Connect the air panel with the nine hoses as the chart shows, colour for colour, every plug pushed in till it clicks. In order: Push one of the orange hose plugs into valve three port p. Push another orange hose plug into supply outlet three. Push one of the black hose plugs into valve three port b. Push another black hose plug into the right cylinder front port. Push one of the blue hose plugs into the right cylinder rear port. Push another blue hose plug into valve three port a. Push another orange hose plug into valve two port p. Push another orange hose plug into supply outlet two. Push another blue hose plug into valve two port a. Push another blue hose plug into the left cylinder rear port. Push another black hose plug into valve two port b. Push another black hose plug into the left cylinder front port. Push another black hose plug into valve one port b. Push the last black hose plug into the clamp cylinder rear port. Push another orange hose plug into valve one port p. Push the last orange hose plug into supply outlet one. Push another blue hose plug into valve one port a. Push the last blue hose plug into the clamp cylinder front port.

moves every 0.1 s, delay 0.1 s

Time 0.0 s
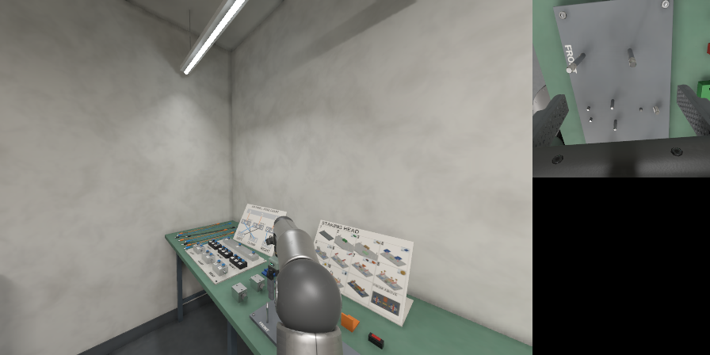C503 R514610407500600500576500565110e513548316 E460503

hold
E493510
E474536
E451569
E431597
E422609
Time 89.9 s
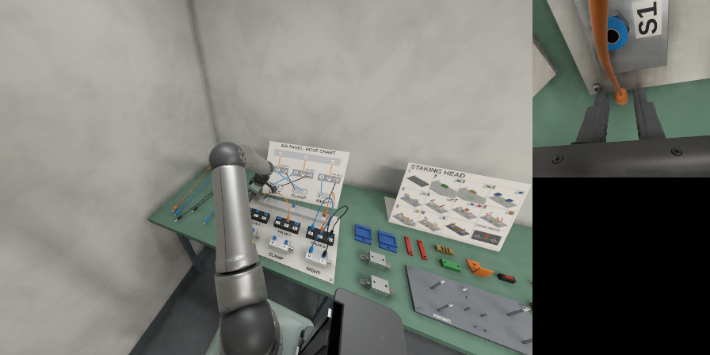C539 R479679429469594516454500411012e472568353 E433539

hold
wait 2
R500491500
R502479499499500499500
R510465495497500493500
R518455492494499487500
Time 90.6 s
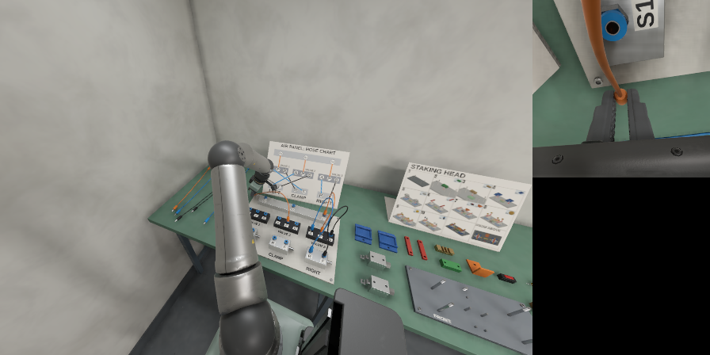C539 R480673428471594515454500411011e470564350 E433539

R527455487491498482500
R536460484489498479500
R541466482488498477500
R545472480488497475500
R548481478488497474500
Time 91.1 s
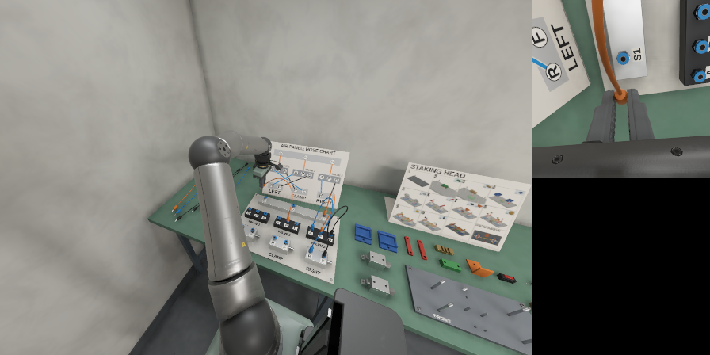C539 R498651420507600497458500409011e460560344 E433539

R551491477489498475500
R552505477489498475500
R550515478490498476500
R542524483492499480500
R533528487494499485500
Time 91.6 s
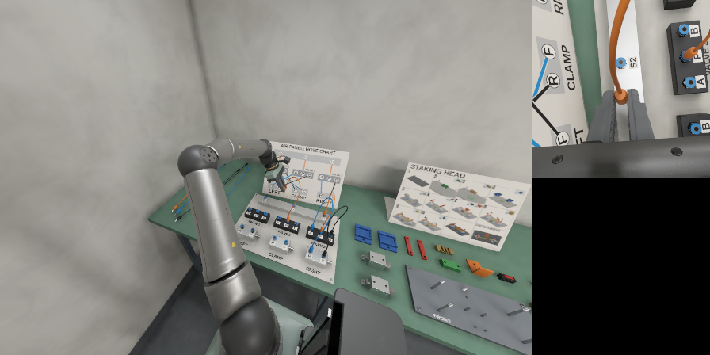C539 R525652408550584479461501408011e452572349 E433539

R521526491496499491500
R510519495498500496500
R504510498
hold
hold
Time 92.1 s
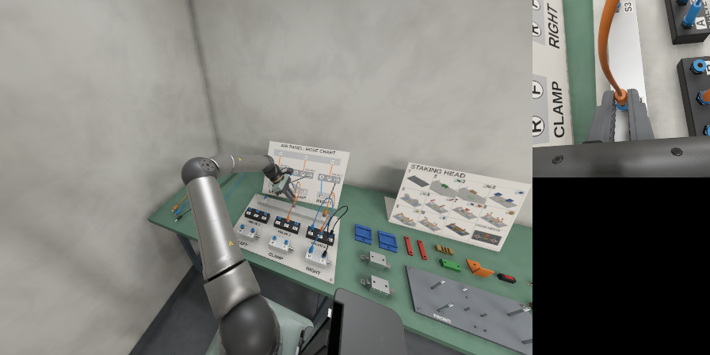C539 R533662405560576475462500408011e450580352 E433539

R501504500
R501509500
R500509500
R499507500
R500507500
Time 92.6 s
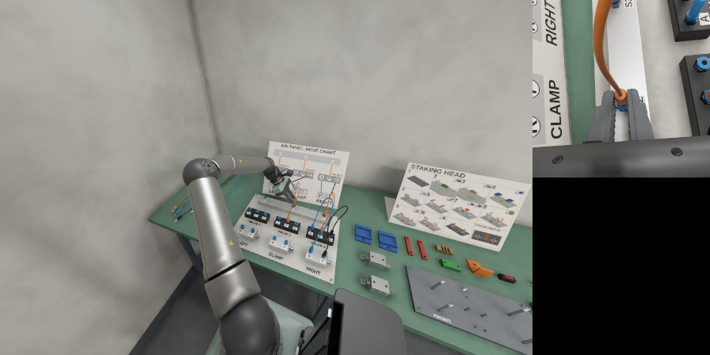C539 R533665405559576475462500408011e450582353 E433539

R500509500
R500511501
R500514501
R500516500
R500520500
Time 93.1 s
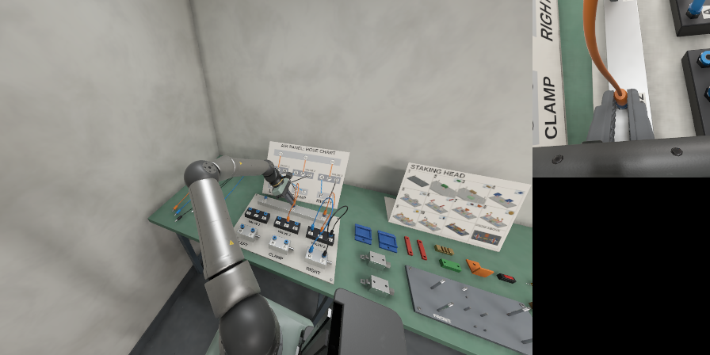C539 R534668405560576475461500408011e450585355 E433539

R500518500
R500515501
hold
hold
R500508501
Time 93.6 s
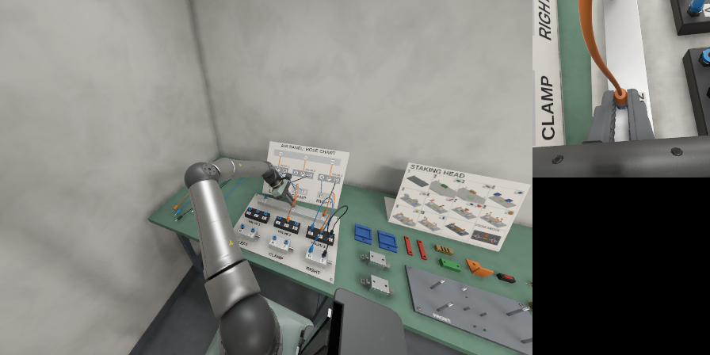C539 R534669405561575474461500408011e450586355 E433539

R500502501
R500500501
R500499501
R500498501
hold
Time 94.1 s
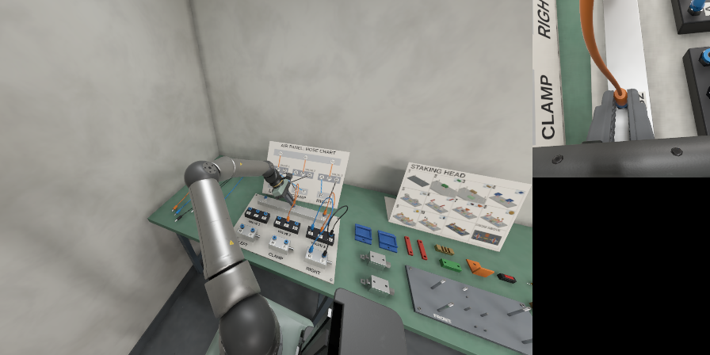C539 R533669405559576475461499408011e450584354 E433539

hold
R500499501501500500513
R500500501
hold
hold
hold
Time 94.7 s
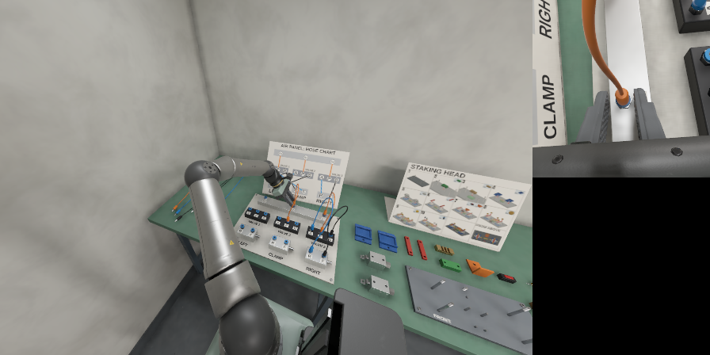C539 R533669405559577475461500408024e450584354 E433539

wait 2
R494493501500499500500
R487484503500498501500
R475475505502493506500
R465471507504488512500
R458471505504485515500
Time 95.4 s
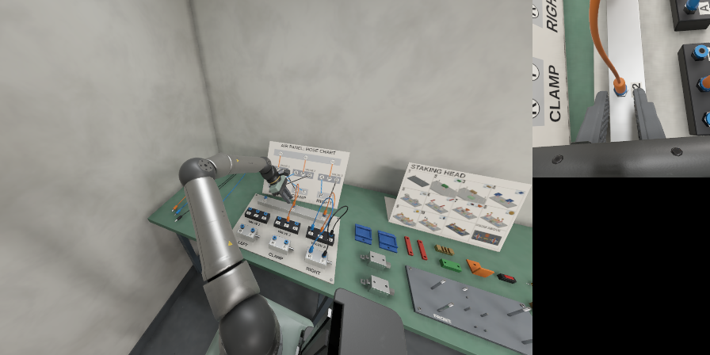C539 R525661407556581482469500405024e448572347 E433539

R456474503503483517503
R454477501502482518500
R454479501501481519500
R454482500500481520500
R454484499499481520500
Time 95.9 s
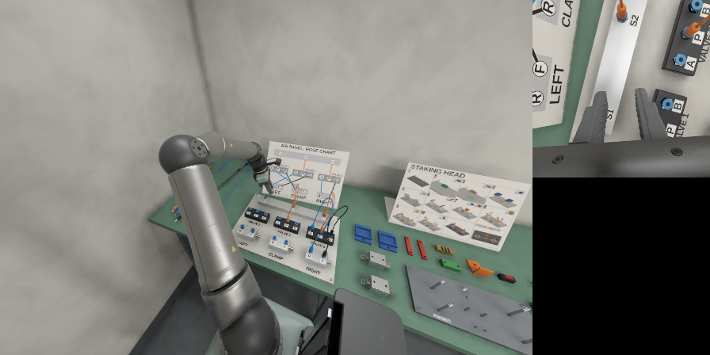C539 R500647408528596501503500400027e457549331 E433539

R453487498497480520500
R454489498495480520504
R454492498493480520500
R453495497491480519500
R453500496490480518500
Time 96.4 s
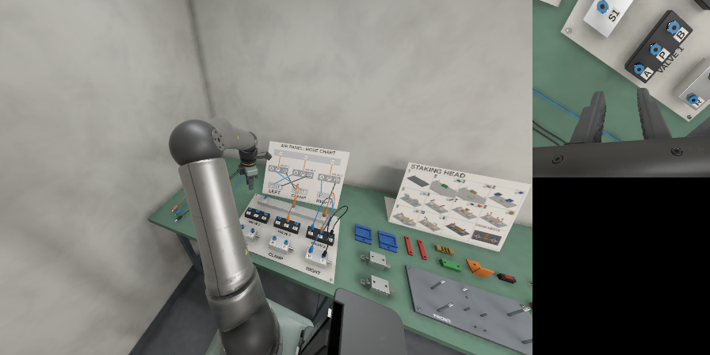C539 R474641407491599496541500409031e466544329 E433539

R454504495489480518500
R455508495488481517500
R456513494487481515503
R458518491486480514500
R459522490485481513500
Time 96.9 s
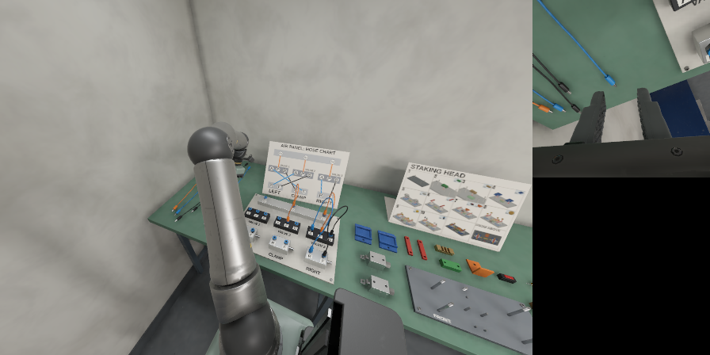C539 R448644404468588466573500431034e466557343 E433539

R462527489484482511500
R465531487485483510500
R472533486487485508500
R479532487489488506500
R488526490493493503500
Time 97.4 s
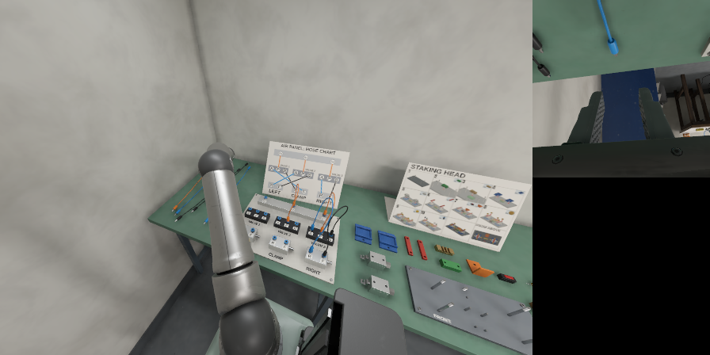C539 R429661397470568433591500459034e461582357 E433539

R495519493497497501500
R498509496
hold
hold
R500500500500500500500
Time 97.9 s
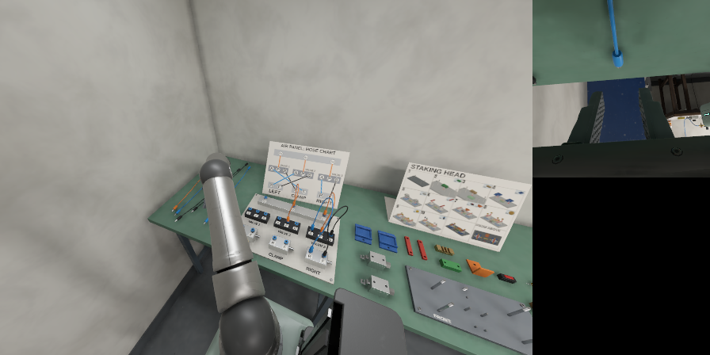C539 R427667394472564429593500463034e459586359 E433539

R500501500500500500495
R499504498
R498509496500500500496
R497515493
R496520491501501500500
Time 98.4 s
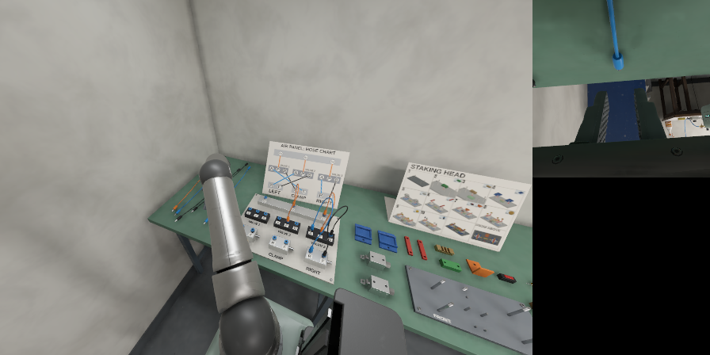C539 R426670393472564428593500463025e459587359 E433539

R496521490
R497518491
R497514494
R498509496
hold
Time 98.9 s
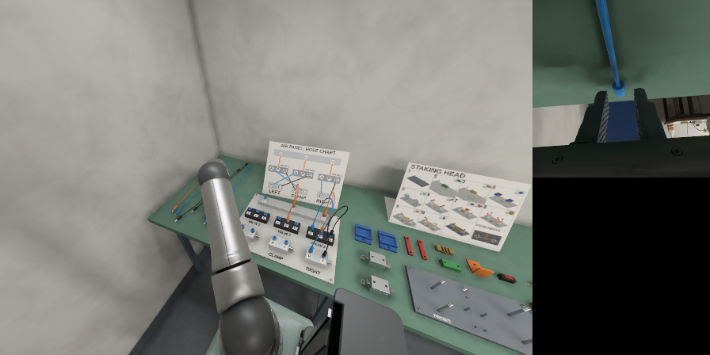C539 R424680388471565429593500462025e457588359 E433539

R500501499
R500500500500500500475
hold
hold
hold
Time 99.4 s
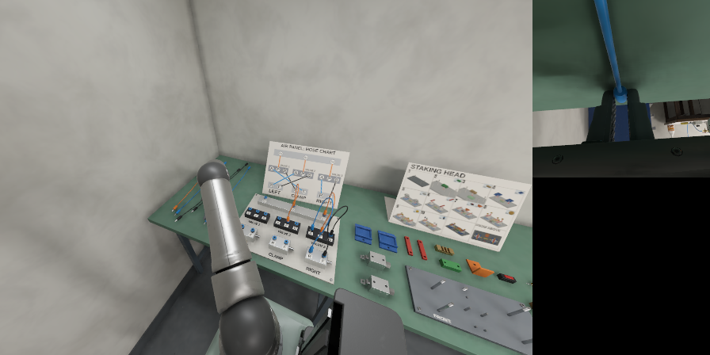C539 R424680388471565429593500462011e457588359 E433539

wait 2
R501492500
R501482500503500499500
R504475499511500495500
R508471499520500492500
R512472499525499490500e488439456
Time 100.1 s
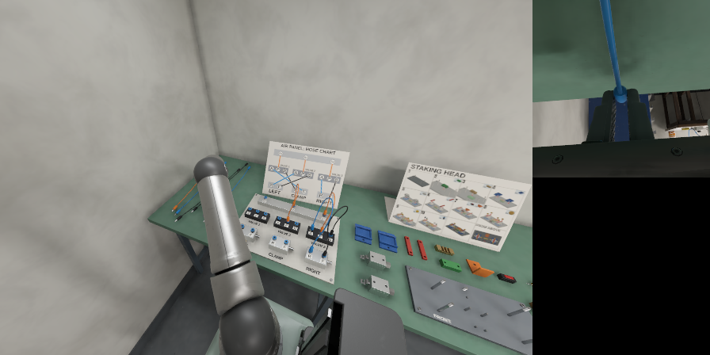C539 R426672388474574438593500462011e456572350 E433539

R514475498527499489500
R516478498528500488500
R519480497528500488500
R520482497528500488500
R521483497529500488500
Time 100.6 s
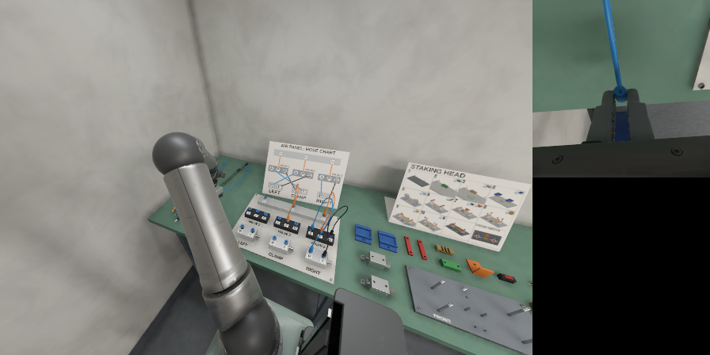C539 R435659387493599484593500463011e452545322 E433539

R523483496529501488500
R524484496528502488500
R524486496525503488500e492487457
R524487496523505489500e487494461
R528488495522506489500e475502460
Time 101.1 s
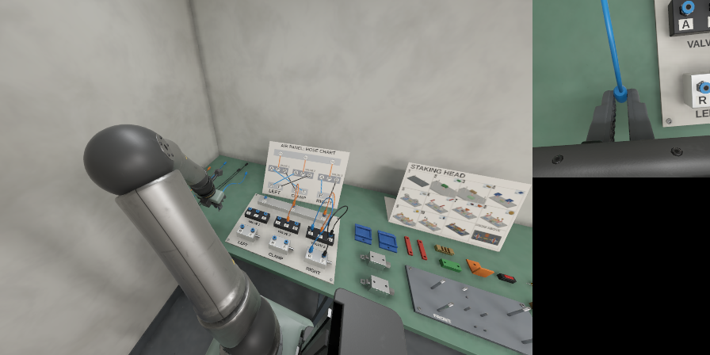C539 R448651384515592535591500460011e450534296 E433539

R533488492521508489500e460512457
R538488491517511490500e457518461
R546489489509514494500e476511478
R553493490503516498500e495503497
R555498494500517499500
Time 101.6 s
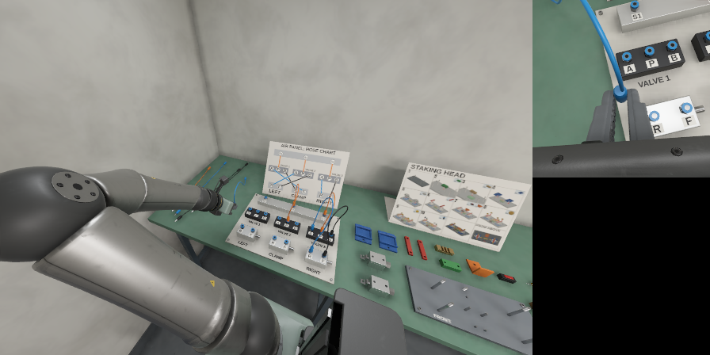C539 R469645379537576553582501442011e437539282 E433539

R554503498500517499500
R553508503500517500500
R552513507500517500500
R549518510500515500500
R543522511500513500500
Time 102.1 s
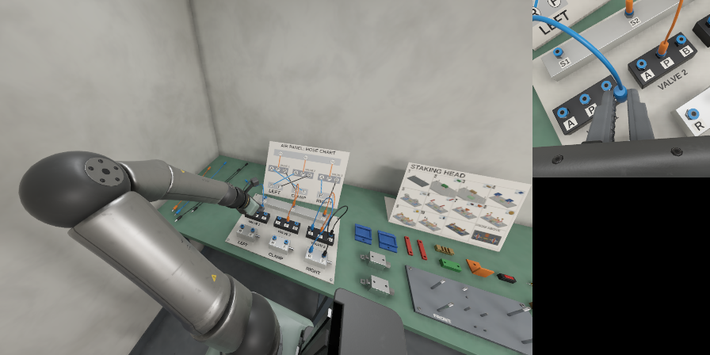C539 R499649380552576538559500419011e437543302 E433539

R534526510500511500500
R523526508500507500500
R513520505500503500500
R506512503500501500500
R502505501
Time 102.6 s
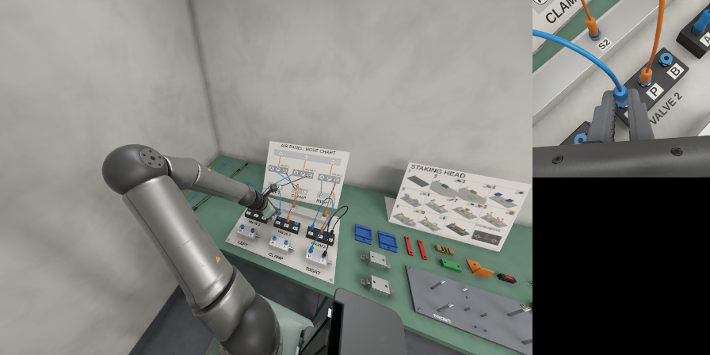C539 R513662384557576530546500411011e437553320 E433539

hold
hold
hold
hold
hold
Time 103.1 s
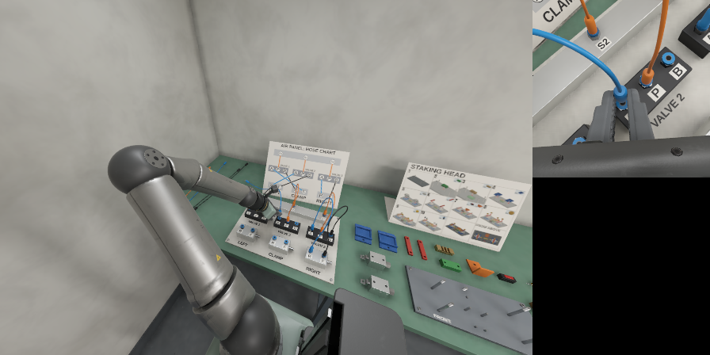C539 R513662384557576530546500411011e437553320 E433539

R500504500
R500507500
R500507500
R500507500
R500508500
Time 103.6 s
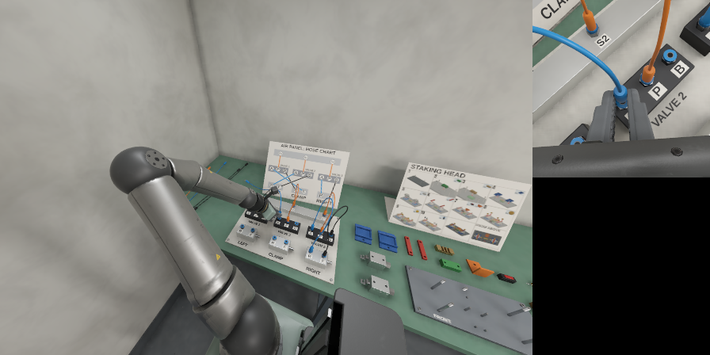C539 R513665384557576530546500411011e436555322 E433539

R500509500
R500510500
R500513500500500500500
R500514500
R500516500
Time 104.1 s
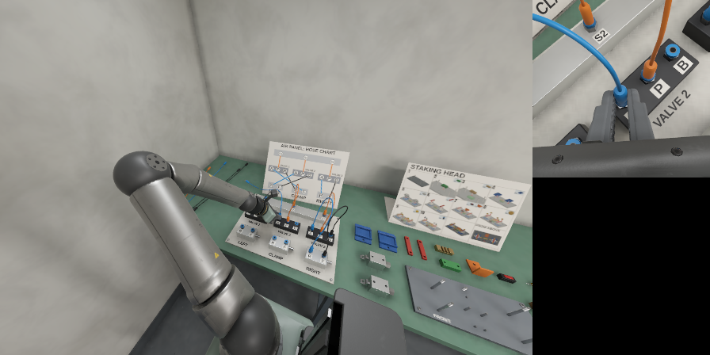C539 R514668385559575531546501411012e432560324 E433539

R500516500
hold
hold
R500506500
R500502500
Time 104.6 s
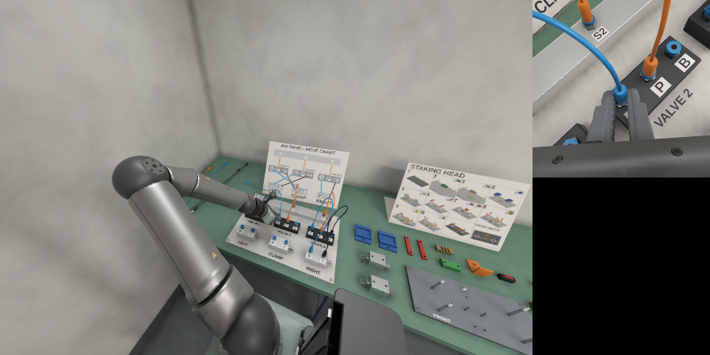C539 R513670385559574531546501411011e432561325 E433539

R500500500
R500499500
R500498500
hold
hold
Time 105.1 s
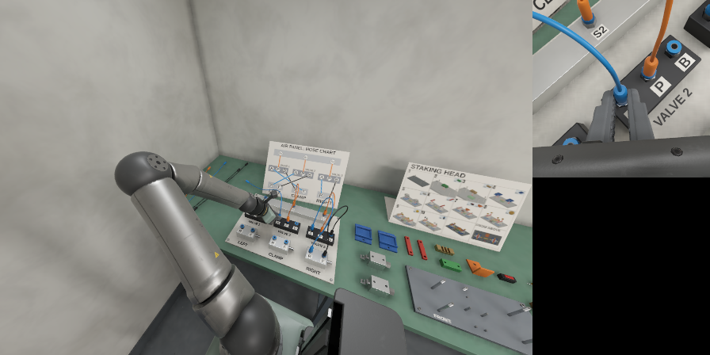C539 R513669384557576530546500411011e434559325 E433539

R500499500500500500513
R500500500
hold
hold
hold
hold
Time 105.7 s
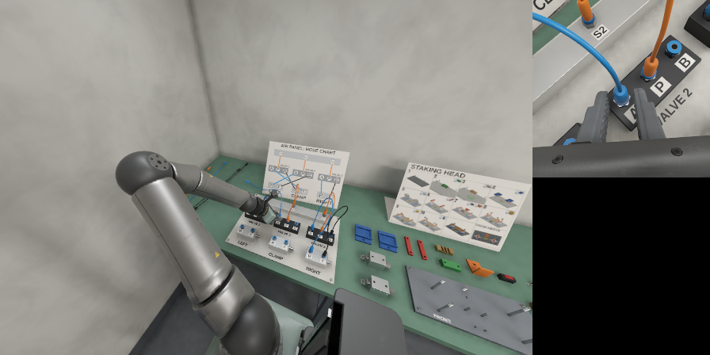C539 R513669384557576530546500411024e434559325 E433539

R495492497500501500500
R489482494500504500500
R481471491500512500500e498481472
R475464491500520500500e498482469
R473463491500526500500e496489475
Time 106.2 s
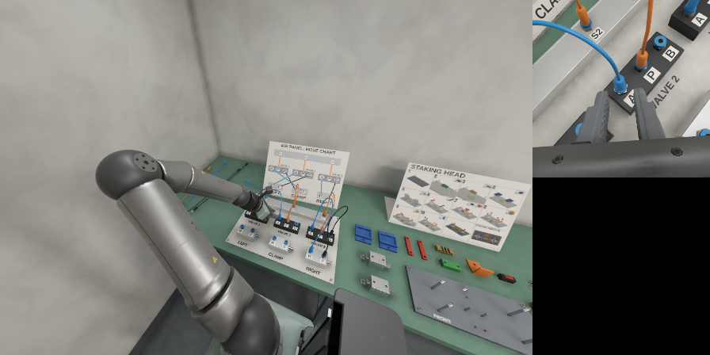C539 R506657381562576520530500405024e433551313 E433539

R472465492500529500500e495496485
R471466496500530500500
R470469498499530500503
R470472502499531501500
R469475506501531503500
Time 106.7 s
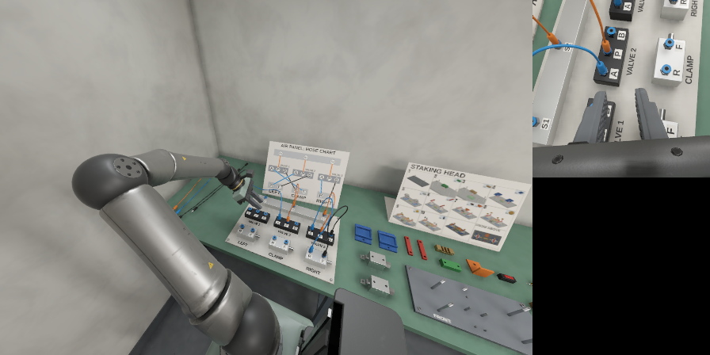C539 R490639379562577484474500403027e431552311 E433539

R469480511503530506500
R469484516505529510500
R470489523508528512500
R472494527510527512504
R474499532512525512500
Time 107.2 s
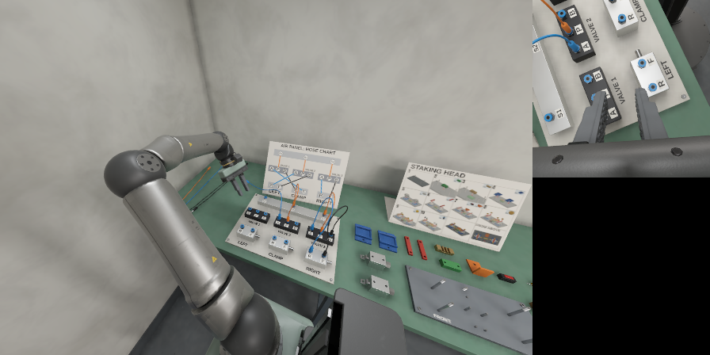C539 R472631389532589467428501431031e435556322 E433539

R477503537515524512500
R481507541518522512500
R484510545521519512500
R488514549524513512500
R492517552526506511503
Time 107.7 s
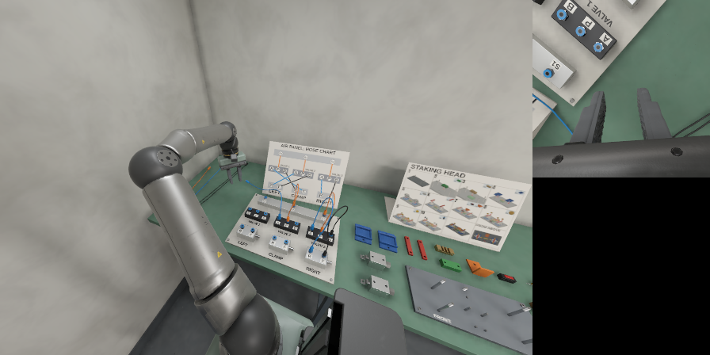C539 R462635412502600495408500462031e439558329 E433539

R497520553527502511500
R503523551527501511500
R509525549527500511500
R513526548527500510500
R517529546526501510500e532504524
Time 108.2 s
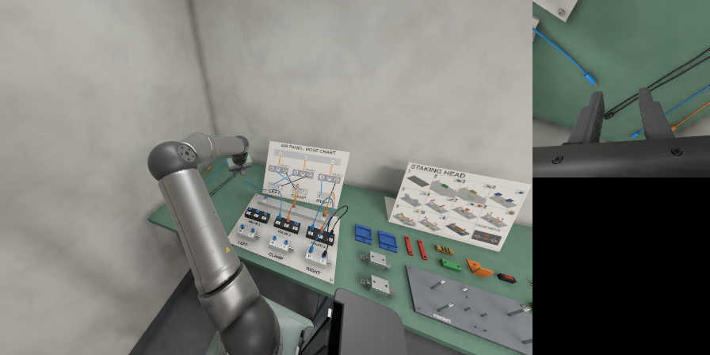C539 R464648439482589543407499463034e449558336 E433539

R519532542525501509500e542508529
R518534535521501507500e543513530
R516533528516501506500e528523528
R509527519511501504500
R505521511506500502500
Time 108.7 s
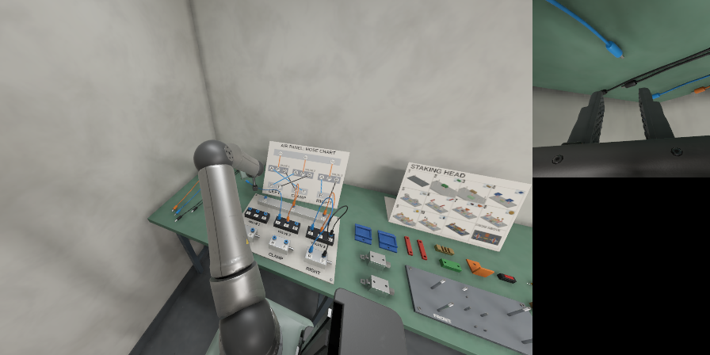C539 R471664457473566570407500464034e464567350 E433539

R502511505503500501500
hold
hold
R500505502500500500495
R499510504500500500491
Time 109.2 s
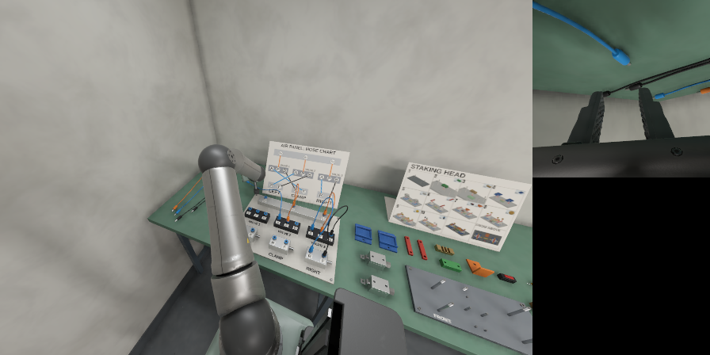C539 R472668459472564571407500464032e464570353 E433539

R498516507
R497520510
R496521511
R496519509
R497514506
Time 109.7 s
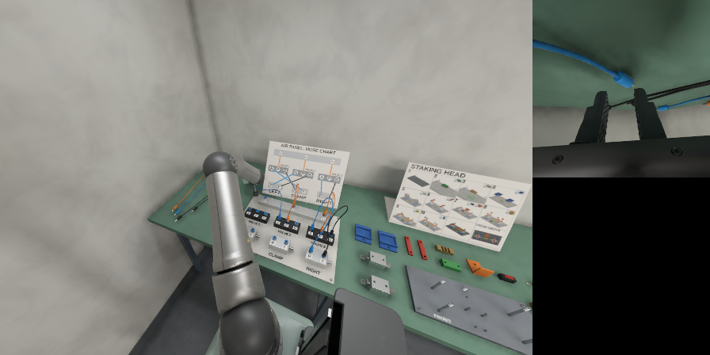C539 R470678463472564571407500464025e464580358 E433539

R499509504
R500504502
hold
hold
R500500500500500500475
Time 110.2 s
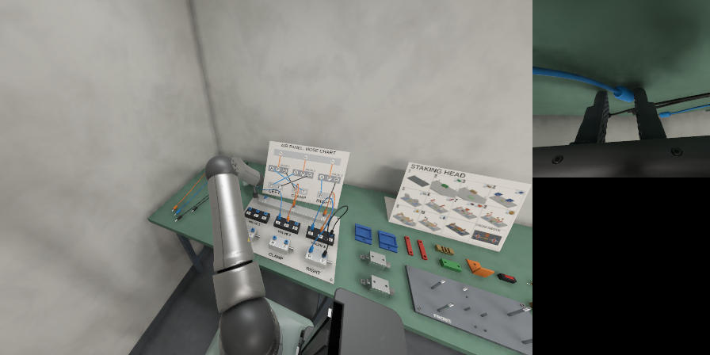C539 R470680464472564571407500464025e464582359 E433539

hold
hold
hold
hold
hold
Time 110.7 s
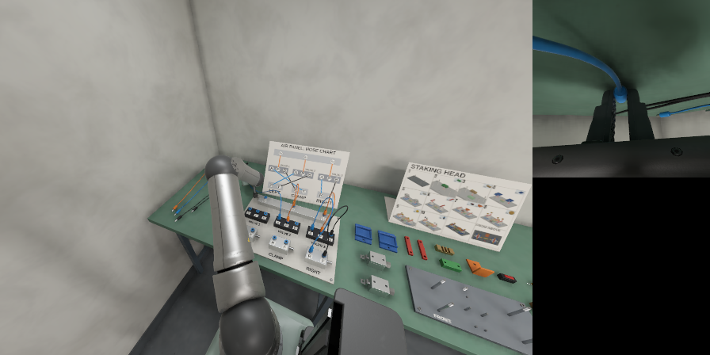C539 R469680464472564571407500464011e464582359 E433539

hold
hold
R500490499499500499500
R499479496498499499500
R496467488493495497500e503471487
R495460479488490495500e500466482
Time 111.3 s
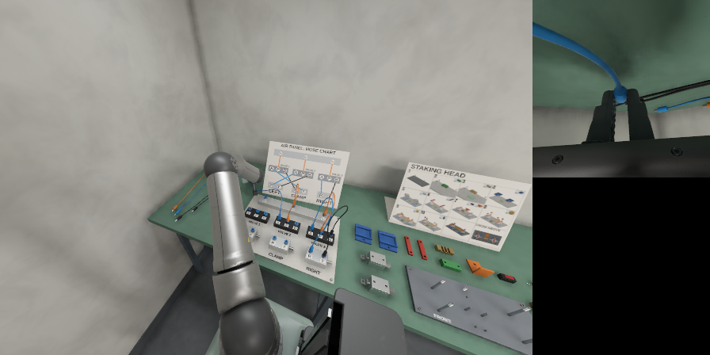C539 R469672462471568567408500460011e465575355 E433539

R494459469485487493500e492468478
R493464462483486490500
R492469458482485488500
R493472456482485487500
R494476455482484486500
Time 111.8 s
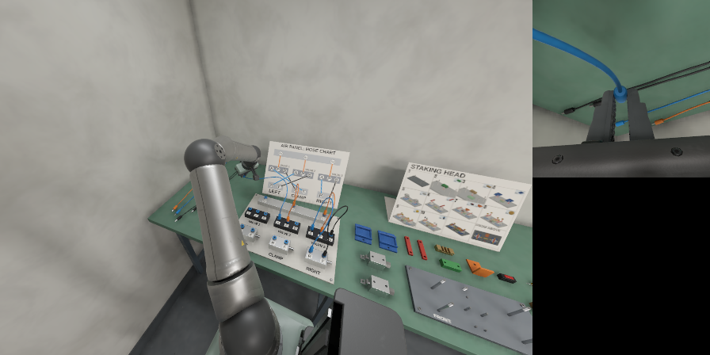C539 R465653441473590535422501437011e458560343 E433539

R494478454483484485500
R495481454484484483500
R496484453484483482500
R497487453485483481500
R498490452487483481500
